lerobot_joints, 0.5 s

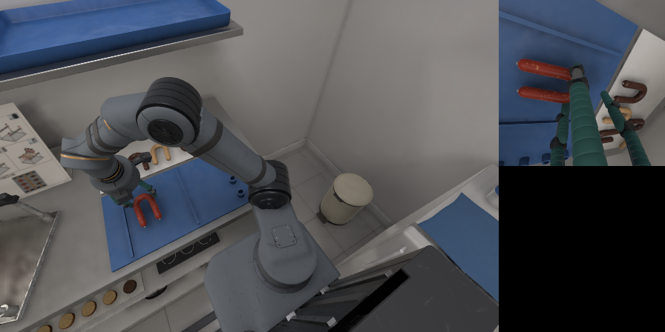R joints 16 -76 31 94 -31 58 -96, 476 290 56, 23 0 -97, 48 87 11, 74. Torso joints 703. Base. Camera 3 132 667, 51 -29 -81, -50 -87 0
{"j1.pos": 16.4, "j2.pos": -76.2, "j3.pos": 30.9, "j4.pos": 94.1, "j5.pos": -31.0, "j6.pos": 57.7, "j7.pos": -96.5, "grip.pos": 58, "t1.pos": 702.6, "forward.pos": 0.0, "left.pos": 0.0, "turn_left.pos": 0.0}

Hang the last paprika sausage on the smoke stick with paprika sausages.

{"j1.pos": 4.2, "j2.pos": -81.9, "j3.pos": 29.6, "j4.pos": 88.4, "j5.pos": -60.2, "j6.pos": 76.9, "j7.pos": -71.8, "grip.pos": 54, "t1.pos": 703.9, "forward.pos": 0.0, "left.pos": 0.1, "turn_left.pos": 0.0}
